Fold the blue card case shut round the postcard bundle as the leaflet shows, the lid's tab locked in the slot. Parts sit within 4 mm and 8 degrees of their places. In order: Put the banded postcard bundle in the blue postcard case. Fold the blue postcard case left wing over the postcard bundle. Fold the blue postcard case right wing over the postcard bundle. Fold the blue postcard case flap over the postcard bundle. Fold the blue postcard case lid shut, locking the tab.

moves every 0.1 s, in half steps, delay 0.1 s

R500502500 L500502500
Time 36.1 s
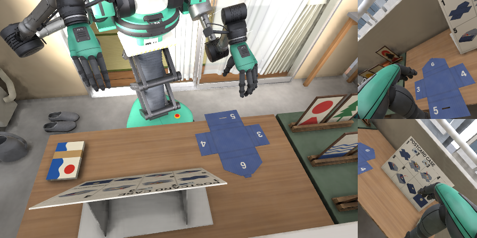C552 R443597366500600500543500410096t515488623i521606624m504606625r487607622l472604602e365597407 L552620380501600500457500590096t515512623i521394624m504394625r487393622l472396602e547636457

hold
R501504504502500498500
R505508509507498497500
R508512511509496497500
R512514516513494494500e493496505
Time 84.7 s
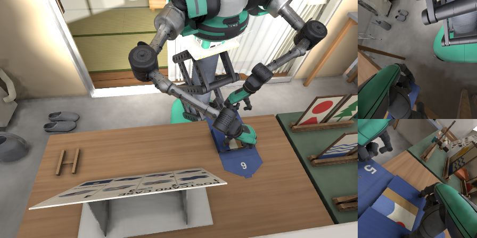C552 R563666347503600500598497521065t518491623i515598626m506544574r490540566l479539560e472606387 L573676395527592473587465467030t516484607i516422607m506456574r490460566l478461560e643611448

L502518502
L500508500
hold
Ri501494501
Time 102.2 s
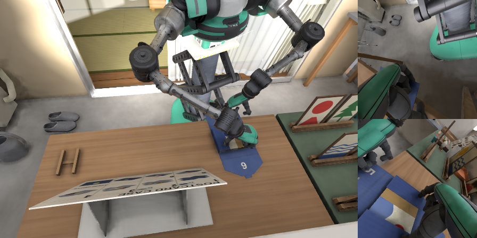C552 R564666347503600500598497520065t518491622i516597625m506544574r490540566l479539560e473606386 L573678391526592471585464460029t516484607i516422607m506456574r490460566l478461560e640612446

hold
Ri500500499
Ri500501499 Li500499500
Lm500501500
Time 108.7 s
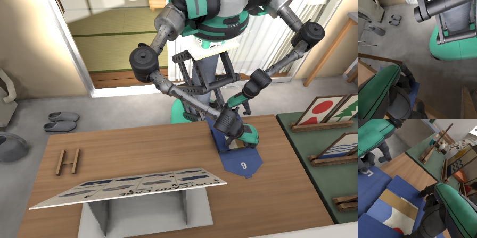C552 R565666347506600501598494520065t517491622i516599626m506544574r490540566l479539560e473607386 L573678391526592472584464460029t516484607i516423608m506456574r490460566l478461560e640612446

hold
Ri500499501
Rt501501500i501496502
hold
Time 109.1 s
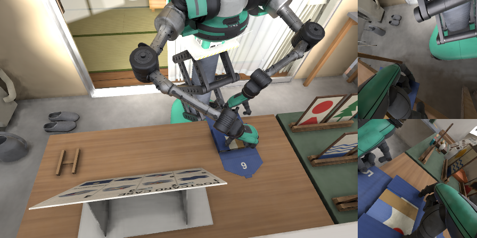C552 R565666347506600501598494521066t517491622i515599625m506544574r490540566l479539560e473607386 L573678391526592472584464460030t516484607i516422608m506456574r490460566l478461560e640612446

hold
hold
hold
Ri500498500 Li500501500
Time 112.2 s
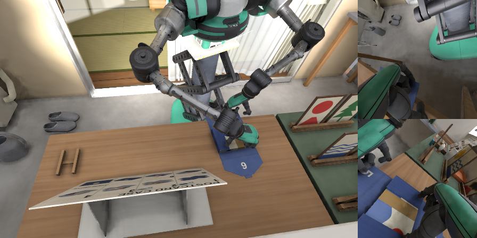C552 R566666347507600501598493521064t518491623i515596626m506544574r490540566l479539560e473607387 L573678391526592472584464460029t516484607i516422608m506457575r490460566l478461560e640612446

Ri501501500
Ri500501500 Lm500500499
Ri500501500
Ri500501499
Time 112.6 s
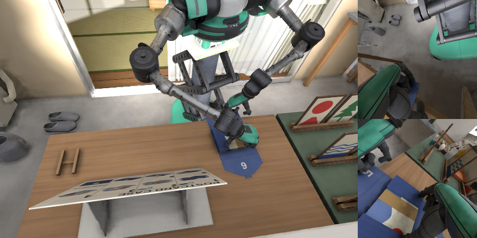C552 R566666347507600501598493520065t518491623i516598626m506544574r490540566l479539560e473607386 L573678391526592472584464460029t516484607i516422608m506456574r490460566l478461560e640612446

Ri500502499
Ri500503499
hold
hold
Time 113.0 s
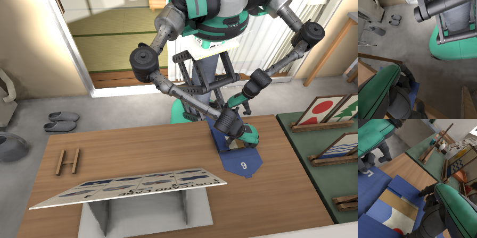C552 R566666347506600501598494521066t518491623i515601625m506544574r490540566l479539560e473607386 L573678391526592472584464460029t516484607i516422608m506456574r490460566l478461560e640612446

Ri500499500
Lm500500501
hold
hold
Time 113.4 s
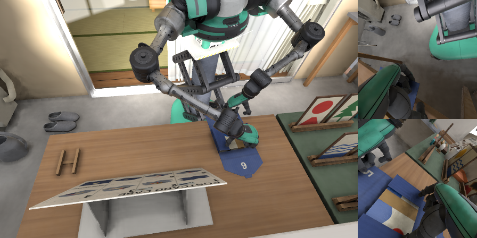C552 R566666347506600501598494521066t518491623i515600625m506544574r490540566l479539560e473607386 L573678391526592472584464460029t516484607i516422608m506457574r490460566l478461560e640612446

Ri501498501
hold
Ri501497501
hold
Ri500498500
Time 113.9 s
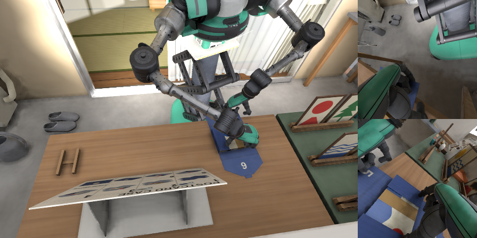C552 R566666347506600501598494521066t518491623i516599626m506544574r490540566l479539560e473607386 L573678391526592472584464460029t516484607i516422608m506457575r490460566l478461560e640612446

hold
Lm500499500
hold
Ri500498501
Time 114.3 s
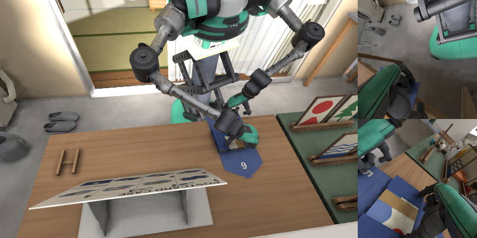C552 R566666347506600501598494521065t518491623i515598625m506544574r490540566l479539560e473607386 L573678391526592472584464460029t516484607i516422608m506456574r490460566l478461560e640612446

hold
Ri500497501
hold
Ri500498500
hold
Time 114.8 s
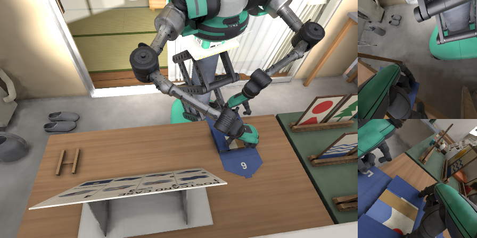C552 R566666347507600501598493521065t518491623i515598626m506544574r490540566l479539560e473607386 L573678391526592472584464460030t516484607i516422608m506456574r490460566l478461560e640612446

Ri500499500
hold
hold
Li500499500m499500500
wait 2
Ri500498501
Li500501500
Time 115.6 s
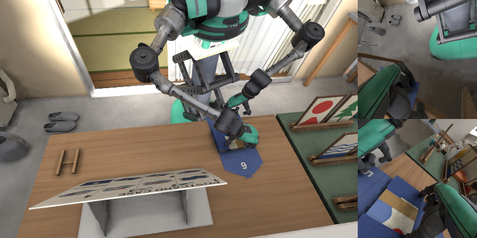C552 R566666347507600501598493521065t518491623i515598626m506544574r490540566l479539560e473607386 L573678391526592472584464461030t516484607i516422608m505456574r490460566l478461560e640612446

Lm500501500
hold
Ri501499500 Lm501501500
Ri501501500 Lm501500500
Ri500502499
Ri500502499
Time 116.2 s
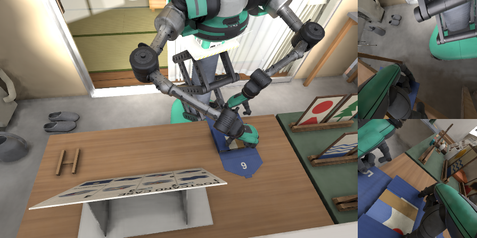C552 R566666347507600501598493521065t518491623i516598626m506544574r490540566l479539560e473607386 L573678391526592472584464460029t516484607i516422608m506457574r490460566l478461560e640612446

Ri500502499 L500496498
Ri500505498 L500482500
Ri500507498 L501466496m500499500
Ri500509497 L502452492
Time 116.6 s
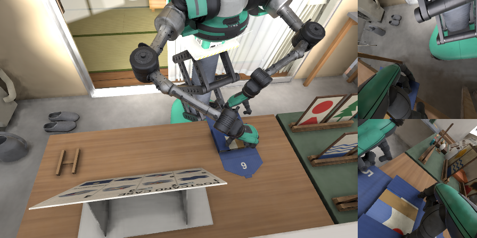C552 R566666347506600501598494521064t518491623i516597626m506544574r490540566l479539560e473607386 L573677391526592472584464460029t516484607i516422608m506457574r490460566l478461560e641611446

Ri500510497 L503448484502502502500
Ri500508497 L505448477505502507500
Ri500508497 L505450466504502509500
L507452457503502505500e485472483
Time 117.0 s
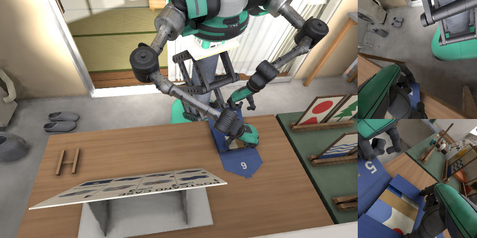C552 R566666347506600501598494521068t518491623i515605624m506544574r490540566l479539560e473607386 L573666388524593473585466459030t516484607i516422608m506456574r490460566l478461560e641607445

L509458447503498503500i500500499
L513468441505492505500
Ri500501499 L514484444508482510500
L516500452507466516500
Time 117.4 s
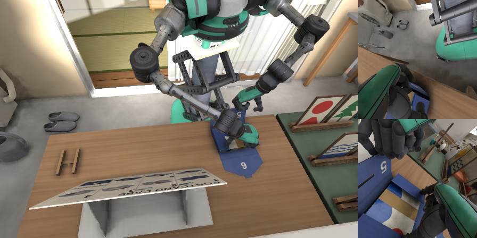C552 R566666347506600501598494521070t518491623i515608623m506544574r490540566l479539560e473607386 L576656376520595477588472461030t516484607i516422607m506456574r490460566l478461560e635603440

L519516461506452518500
Ri500502499 L519526467506446518500
L519538478507442514500m500501500e521520517
Ri500503499 L518546492508440510500e530520523
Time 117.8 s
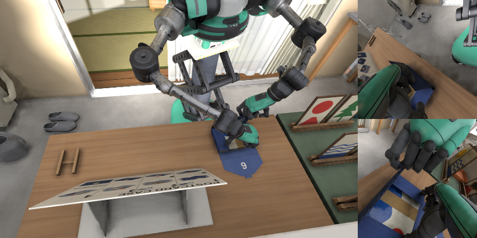C552 R565666347506600501598494521068t518491623i515605624m506544574r490540566l479539560e473607386 L578657369514598487598485488030t516484607i516422607m507456575r490460566l478461560e635606441

Rt500501500 L512540501507440508500i500500501m499501500e535520530
Rt500501500 L509530506507440508500e535514530
L506528511507438508500
Ri500499501 L503530513507436508500r499501499
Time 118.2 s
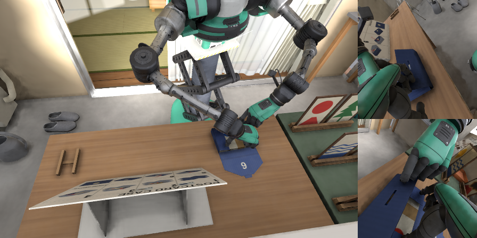C552 R565666347506600501598494521070t518492623i515608623m506544574r490540566l479539560e473607386 L581665369509600499593492536030t516484607i516422608m506457574r490459567l479461560e643610448

R498504500i500498501 L497522512505436507500m501500500
R498498500 L496520511501434504500
R492488498i500498501 L492520510498434502500
R487480495t499500500 L488522510498436502500i499501500
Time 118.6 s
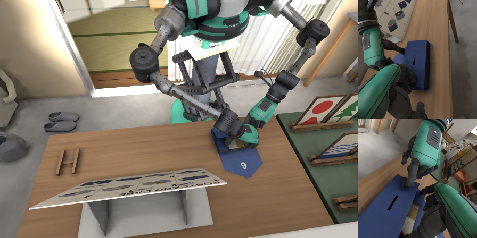C552 R565665347506600501598494521069t518492623i515606623m506544574r490540566l479539560e472606387 L580669372504600504566494575029t516484607i516422608m506457575r490460566l478461560e648612452

R485480493 L491518506497452503500
Rt498498501 L495512503498476502500
Rt498496500
L500506502i499499501
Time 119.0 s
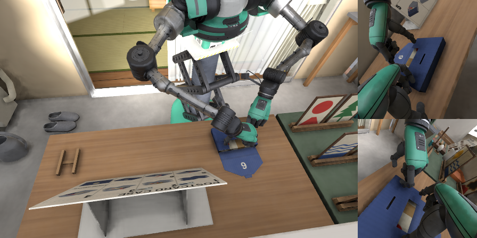C552 R563662346506600501598493521070t516490623i515605624m506544574r490540566l479539560e471605387 L578671373501600502543498590029t516484607i516423607m507457575r490460566l478461560e648614453

hold
Li499498501
hold
Li499498502
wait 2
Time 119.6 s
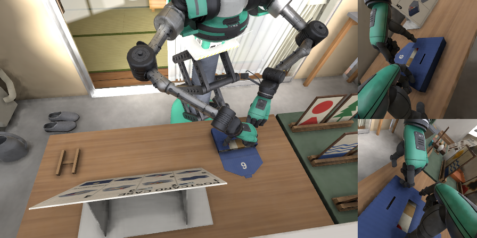C552 R563662346506600501598494521072t515488623i515605624m506544574r490540566l479539560e471605387 L578671373501600502543498590029t516484607i516423607m507457575r490460566l478461560e648614453

hold
hold
Li499498501
Li499497501
hold
hold
hold
Li499497502
hold
hold
hold
L500508500
hold
hold
hold
hold
hold
hold
hold
Li499496501
hold
hold
hold
hold
hold
Li499497502
hold
hold
hold
hold
hold
hold
hold
hold
Li499496502
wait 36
Li499497502
hold
hold
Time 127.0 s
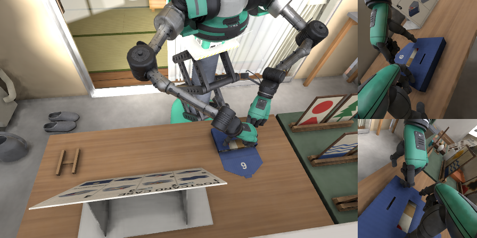C552 R563662346506600501598494521072t515488623i515605624m506544574r490540566l479539560e471605387 L578671373501600502543498590029t516484607i516422607m507457575r490460566l478461560e649614454

hold
hold
hold
hold
hold
hold
hold
hold
hold
hold
hold
hold
Li499496501
hold
hold
hold
hold
hold
Li499497502
hold
hold
hold
hold
hold
hold
hold
hold
hold
hold
hold
hold
hold
hold
hold
hold
hold
hold
hold
Li499498502
hold
hold
hold
hold
hold
hold
hold
hold
Li499497501
Li500497501
hold
hold
hold
hold
Li499497501
hold
hold
hold
hold
hold
hold
Li499498502
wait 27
R526504502497500512500
R550508505495502522500
R550516505494502527500
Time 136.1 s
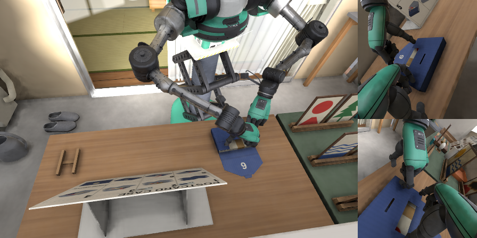C552 R568663347499600500598501520072t515488623i515605624m506544574r490540566l479539560e477605384 L578671373501600502543498590029t516484607i516422608m507457575r490460566l478461560e649614454

R530522504494500529500
R506516501494500519500
R490508498496500507500
R487504495
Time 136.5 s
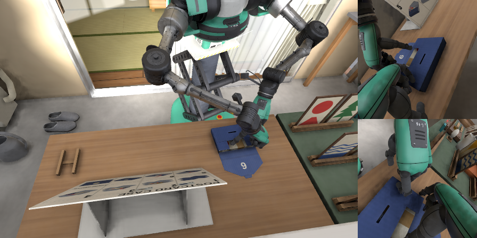C552 R570666347485599497597516519072t515488623i515606624m506544574r490540566l479539560e483605382 L578671373501600502543498590029t516484607i516422608m507457575r490460566l478461560e649614454

hold
R502500500500500498500
R508496502501500494500
R500492500503500484500
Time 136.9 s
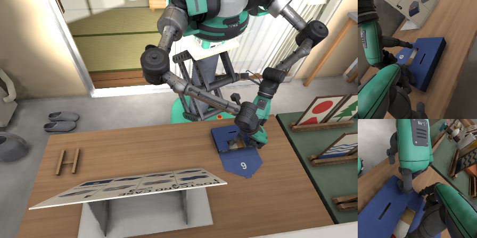C552 R570665347486599497597515520072t515488623i515605624m506544574r490540566l479539560e483605382 L578671373501600502543498590029t516484607i516422608m507457575r490460566l478461560e649614454

R482488496505500475500
R443490488506500473500e435494525 L500510500
R410494481507500477500 L500512500
R416502482506500481500
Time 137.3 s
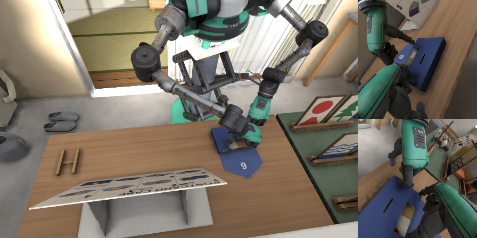C552 R563663345502600500598498520072t515488623i515605624m506544574r490540566l479539560e474605385 L578671373501600501543498590029t516484607i516422607m507457575r490460566l478461560e649614454

R443510488504500482500 L500512502504500499500
R473520492503500486500 Li499497502
R493524496504500491500
R508518502
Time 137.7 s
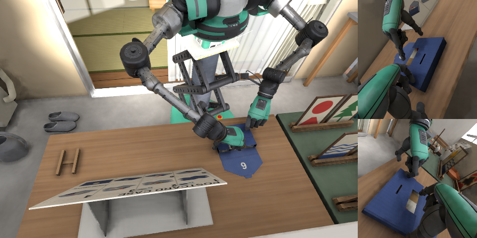C552 R553665343514599502597486520072t515488623i515605624m506544574r490540566l479539560e465605391 L578671373501600502543498590029t516484607i516422607m507457575r490460566l478461560e648614454

R516510503 Li499497502
R514506503500500500500
R510502500 Li499496502
R506502501
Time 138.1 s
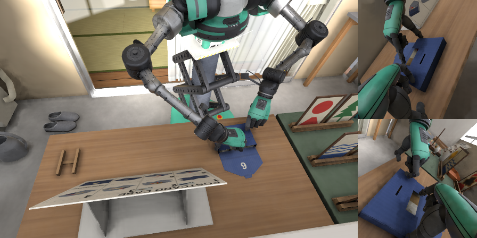C552 R555666344515599503597485520073t515487622i515605624m506544574r490540566l479539560e466607390 L578671373501600502543498590029t516484607i516422607m507457575r490460566l478461560e648614454

R504502501
hold
Rt500503501
hold
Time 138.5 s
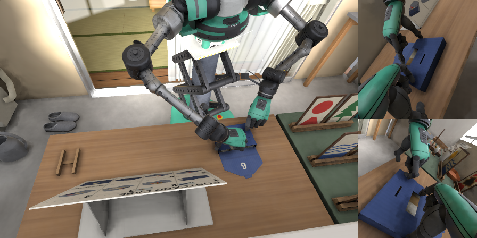C552 R556666344515599503597484520074t515486622i515605624m506544574r490540566l479539560e466607390 L578671373501600502543498590029t516484607i516422607m507457575r490460566l478461560e648614454

hold
Rt500504501
hold
Rt500504501
Rt500504501
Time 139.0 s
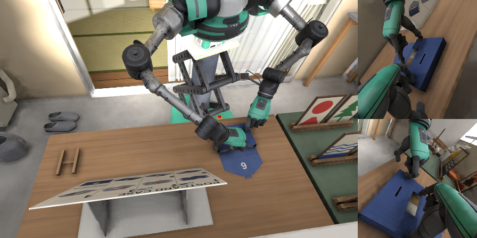C552 R556666344515599503597484520073t515487622i515605624m506544574r490540566l479539560e466607390 L578671373501600502543498590029t516484607i516422607m507457575r490460566l478461560e648614454

hold
Rt500505501 Li499496503
hold
hold
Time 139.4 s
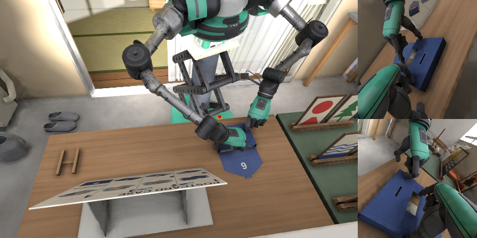C552 R556666344515599503597484520072t515488623i515605624m506544574r490540566l479539560e466607390 L578671373501600502543498590029t516484607i516422607m507457575r490460566l478461560e648614454

hold
hold
hold
Rt501502500
hold
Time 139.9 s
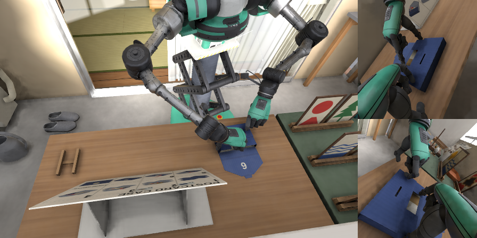C552 R556666344515599503597484520070t515490623i515605624m506544574r490540566l479539560e466607390 L578671373501600502543498590029t516484607i516422607m507457575r490460566l478461560e648614454

hold
Rt501502501
hold
hold
hold
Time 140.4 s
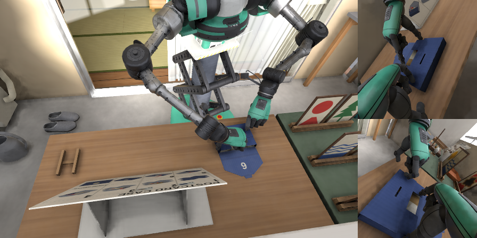C552 R556666344515599503597484520070t516490623i515605624m506544574r490540566l479539560e466607390 L578671373501600502543498590029t516484607i516422608m507457575r490460566l478461560e648614454

Rt500502500
hold
hold
hold
hold
hold
hold
hold
hold
hold
Li499495502
hold
hold
hold
Rt501501500
hold
hold
hold
hold
hold
hold
hold
hold
Li499496503
hold
hold
hold
hold
hold
hold
Rt500502500
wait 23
Li499495502
hold
hold
hold
hold
Li500495502
hold
hold
hold
hold
Li499496503
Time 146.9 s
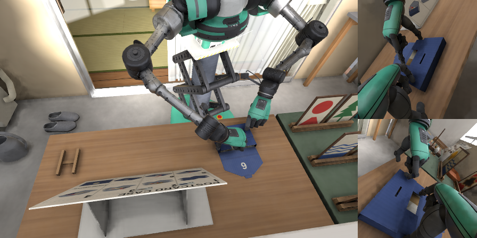C552 R556666344515599503597484520069t515491623i515605624m506544574r490540566l479539560e466607390 L578671373501600502543498590029t516484607i516422607m507457575r490460566l478461560e648614454

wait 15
R495498497497500516500
R489494496494500529500t501501500
R493496494492500535500t500498501
R498504498493500533500t500496501
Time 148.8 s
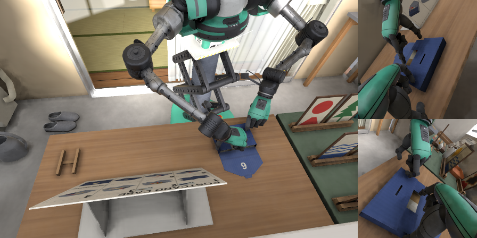C552 R554665344502600500598498520068t516492623i515605624m506544574r490540566l479539560e469604388 L578671373501600502543498590029t516484607i516422607m507457575r490460566l478461560e648614454

R506504499495500522500
R510502500498500510500
R508502500499500504500
R502502500500504502500t499499500
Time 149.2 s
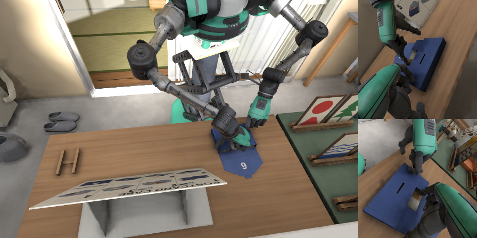C552 R555665344489599498597512520071t516488623i515605624m506544574r490540566l479539560e472604386 L578671373501600502543498590029t516484607i516422608m507457575r490460566l478461560e648614454

R478502510500522500500i500501500
R453502519498542500500e434474531
R444500521498558500500
R453500521500562500500
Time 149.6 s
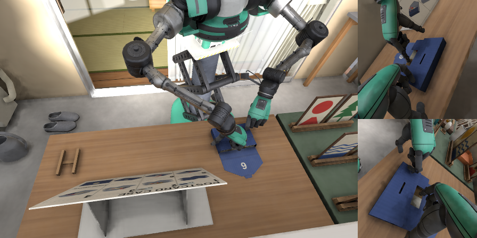C552 R549665347487599500599513499072t515487623i515604624m506544574r490540566l479539560e461600392 L578671373501600502543498590029t516484607i516422608m507457575r490460566l478461560e649614454

R466504513500540500500
R477504501
R485504495500502500500
R489502496i500502499
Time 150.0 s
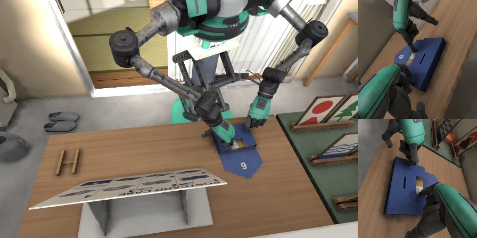C552 R542665349488599503596512475072t515488623i515604624m506544574r490540566l479539560e456598396 L578671373501600502543498590029t516484607i516422608m507457575r490460566l478461560e648614454

hold
R500502498
R510492500
R518482502i499502499
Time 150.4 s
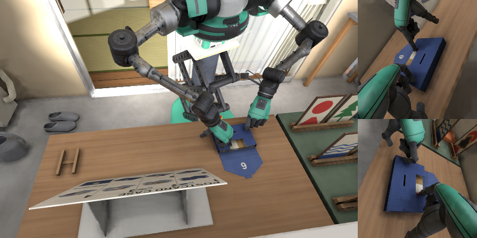C552 R541665349488599503596512475072t515487623i516604624m506544574r490540566l479539560e455598396 L578671373501600502543498590029t516484607i516422608m507457575r490460566l478461560e649614454

R514486501 Li499496502
hold
Ri500503499
hold
R500504500
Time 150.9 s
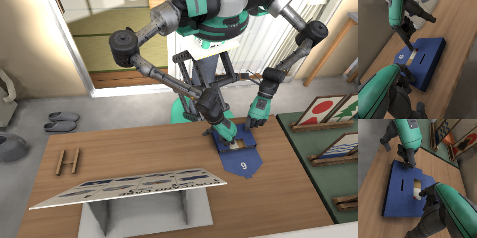C552 R544662349488599503596512475071t515488623i515604624m506544574r490540566l479539560e456597395 L578671373501600502543498590029t516484607i516422607m507457575r490460566l478461560e648614454

Li499497502
hold
R500504498
hold
hold
R500504500
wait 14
Li499497503
hold
hold
hold
hold
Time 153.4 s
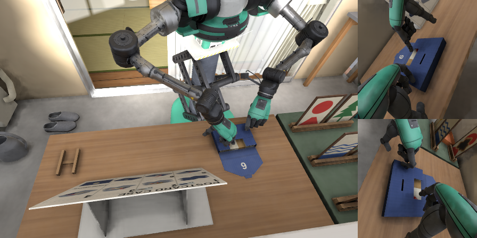C552 R544662349488599503596512475071t515488623i515604624m506544574r490540566l479539560e456598395 L578671373501600502543498590029t516484607i516422607m507457575r490460566l478461560e648614453

hold
hold
Li500497502
hold
hold
hold
hold
hold
hold
Li499497502
hold
hold
hold
hold
hold
Li499496501
hold
hold
Li499497502
hold
hold
hold
Li499497503
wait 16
Li499497503
hold
hold
hold
hold
hold
Li499497502
hold
hold
hold
hold
hold
hold
hold
hold
Li499497501
Li500497501
hold
hold
hold
hold
hold
hold
hold
Li499498503
hold
hold
hold
hold
Li499497502
hold
hold
hold
hold
hold
hold
hold
hold
hold
R504498493t500506502i500498501
R509492486t500512501i500493501
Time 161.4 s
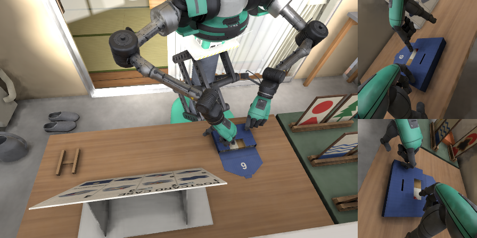C552 R544662349488599503596512475071t515488623i515604624m506544574r490540566l479539560e456598395 L578671373501600502543498590029t516484607i516422608m507457575r490460566l478461560e648614453

R516492473500502500500t501515501i500488501
R522496462500504500500t501512499i500487498
R532500446496510501500t500508494i500489492
R539504435491516502500t500510488i500489485
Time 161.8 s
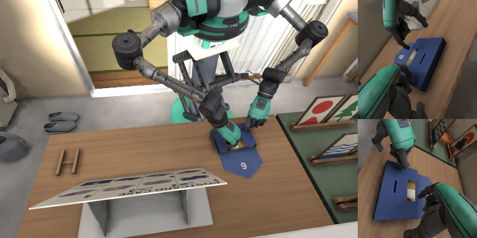C552 R547660344488599503596512474051t515502624i515592625m506544574r490540566l479539560e460599392 L578671373501600502543498590029t516484607i516422607m507457575r490460566l478461560e648614453

R541510431491518502500t501511484i501490485e554508469
R542516429491520502500t500505491i500497493e557508471
R540522429489520502500t500503494i500499497e559510474
R539530435489518502500t499503498i500498500m500500499l500500499
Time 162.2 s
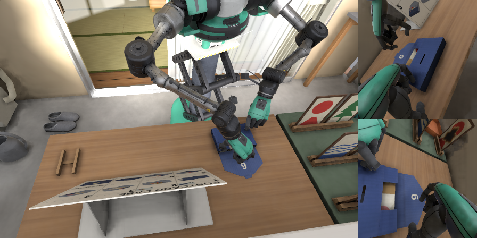C552 R555661329487599500591512461032t516514610i516579609m506544574r490540566l479539560e471601386 L578671373501600502543498590029t516484607i516422608m507457575r490460566l478461560e648614453

R533540444489516502500t500501497i500498497m500499500l500500499
R526544454489516502500t500502500i501497499m500499500
R516544471491512502500t500505500i501495498m500500498r500500497l500500498
R509538486494508501500t500500499i500501500m500501500r500500501l500500501
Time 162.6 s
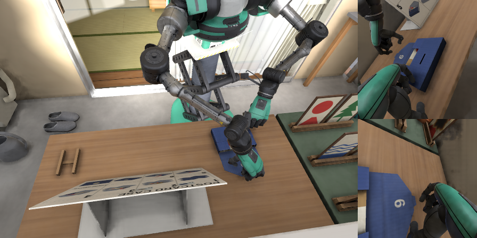C552 R562669316485599495585511448029t516516608i516577608m506543574r490540566l479539559e485605382 L578671373501600502543498590029t516484607i516422607m507457575r490460566l478461560e648614453

R503530497t500499499r500500501
R500522498498504500500m500500502
R498518498
R498516500
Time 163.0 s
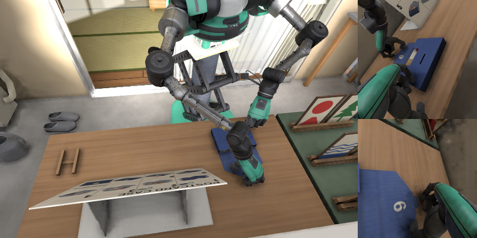C552 R563674315484599494583510446029t516517607i516577608m506544574r490540566l478539560e486607382 L578671373501600502543498590029t516484607i516422607m507457575r490460566l478461560e648614454

hold
hold
R497510505498500498500
R494506511495500493500i499502502
